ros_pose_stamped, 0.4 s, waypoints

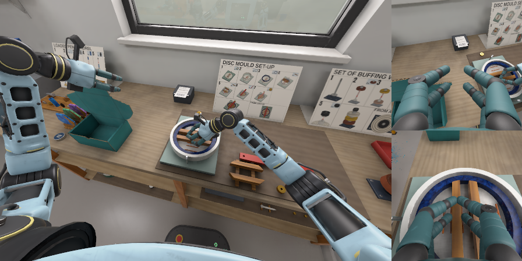R 503 74 73, 9 69 -72, 99 -13 0, 0, tips 19 -6 130, 19 7 130, -19 16 131, -19 -16 130. L 521 351 320, 72 -26 -64, -35 -94 0, 24, tips 19 20 131, 19 -20 131, -19 -20 131, -19 20 131. Base. Camera 131 11 558, 65 8 -76, 12 -99 0
right_pose: {position: {x: 0.5034, y: 0.0744, z: 0.0733}, orientation: {x: -0.698, y: -0.610, z: -0.282, w: 0.247}}
right_gripper: {position: 0.0000}
right_thumb: {thumb_x: 0.0185, thumb_y: -0.0060, thumb_z: 0.1302}
right_index: {index_x: 0.0186, index_y: 0.0073, index_z: 0.1303}
right_middle: {middle_x: -0.0186, middle_y: 0.0156, middle_z: 0.1309}
right_ring: {ring_x: -0.0186, ring_y: -0.0161, ring_z: 0.1304}
left_pose: {position: {x: 0.5213, y: 0.3511, z: 0.3202}, orientation: {x: 0.891, y: -0.160, z: 0.417, w: 0.073}}
left_gripper: {position: 0.0237}
left_thumb: {thumb_x: 0.0186, thumb_y: 0.0201, thumb_z: 0.1311}
left_index: {index_x: 0.0186, index_y: -0.0198, index_z: 0.1312}
left_middle: {middle_x: -0.0186, middle_y: -0.0205, middle_z: 0.1314}
left_ring: {ring_x: -0.0186, ring_y: 0.0202, ring_z: 0.1314}
base: {forward: 0.0000, left: 0.0000, turn_left: 0.000}

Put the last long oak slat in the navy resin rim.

right_pose: {position: {x: 0.5028, y: 0.0742, z: 0.0719}, orientation: {x: -0.698, y: -0.610, z: -0.282, w: 0.247}}
right_gripper: {position: 0.0087}
right_thumb: {thumb_x: 0.0185, thumb_y: -0.0160, thumb_z: 0.1312}
right_index: {index_x: 0.0186, index_y: 0.0153, index_z: 0.1313}
right_middle: {middle_x: -0.0186, middle_y: 0.0176, middle_z: 0.1309}
right_ring: {ring_x: -0.0186, ring_y: -0.0181, ring_z: 0.1315}
left_pose: {position: {x: 0.5215, y: 0.3513, z: 0.3200}, orientation: {x: 0.894, y: -0.156, z: 0.414, w: 0.073}}
left_gripper: {position: 0.0235}
left_thumb: {thumb_x: 0.0186, thumb_y: 0.0201, thumb_z: 0.1314}
left_middle: {middle_x: -0.0186, middle_y: -0.0203, middle_z: 0.1314}
left_ring: {ring_x: -0.0186, ring_y: 0.0199, ring_z: 0.1315}
base: {forward: 0.0001, left: 0.0004, turn_left: 0.000}
